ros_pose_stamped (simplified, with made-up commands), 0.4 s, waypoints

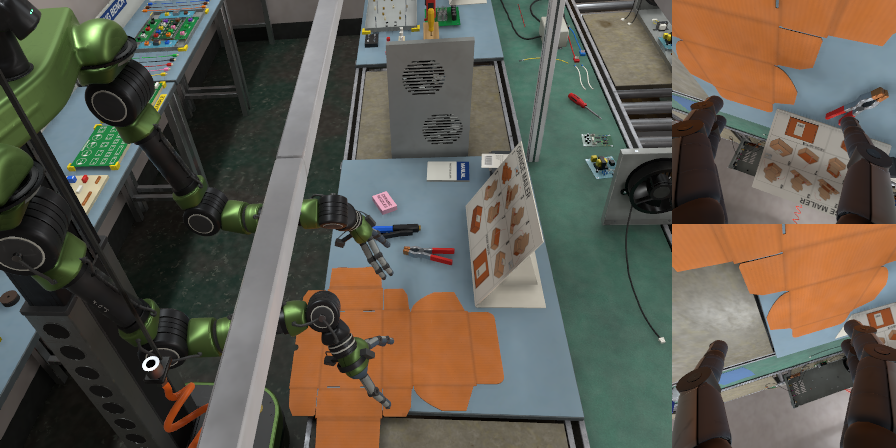R 665 -141 159, 54 22 -81, -3 97 24, 126, tips 0 -74 146, 12 73 147, -12 73 147. L 653 215 160, 55 -18 -81, -3 97 -24, 126, tips 0 74 145, 12 -73 147, -12 -73 147. Base. Camera 751 -872 1342, -15 71 -69, 99 10 -11
right_pose: {position: {x: 0.6647, y: -0.1412, z: 0.1588}, orientation: {x: 0.019, y: 0.952, z: 0.120, w: 0.280}}
right_gripper: {position: 0.1261}
right_thumb: {thumb_x: 0.0000, thumb_y: -0.0738, thumb_z: 0.1456}
right_index: {index_x: 0.0115, index_y: 0.0725, index_z: 0.1468}
right_middle: {middle_x: -0.0115, middle_y: 0.0725, middle_z: 0.1468}
left_pose: {position: {x: 0.6533, y: 0.2147, z: 0.1598}, orientation: {x: -0.051, y: 0.951, z: -0.112, w: 0.284}}
left_gripper: {position: 0.1261}
left_thumb: {thumb_x: 0.0000, thumb_y: 0.0741, thumb_z: 0.1455}
left_index: {index_x: 0.0115, index_y: -0.0730, index_z: 0.1466}
left_middle: {middle_x: -0.0115, middle_y: -0.0730, middle_z: 0.1466}
base: {forward: 0.0000, left: 0.0000, turn_left: 0.000}

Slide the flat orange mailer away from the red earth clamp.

right_pose: {position: {x: 0.6651, y: -0.1409, z: 0.0999}, orientation: {x: 0.019, y: 0.952, z: 0.120, w: 0.280}}
right_index: {index_x: 0.0115, index_y: 0.0726, index_z: 0.1468}
right_middle: {middle_x: -0.0115, middle_y: 0.0726, middle_z: 0.1468}
left_pose: {position: {x: 0.6531, y: 0.2143, z: 0.1010}, orientation: {x: -0.051, y: 0.951, z: -0.112, w: 0.284}}
left_thumb: {thumb_x: 0.0000, thumb_y: 0.0742, thumb_z: 0.1454}
left_index: {index_x: 0.0115, index_y: -0.0731, index_z: 0.1465}
left_middle: {middle_x: -0.0115, middle_y: -0.0731, middle_z: 0.1465}
base: {forward: 0.0000, left: -0.0001, turn_left: 0.000}
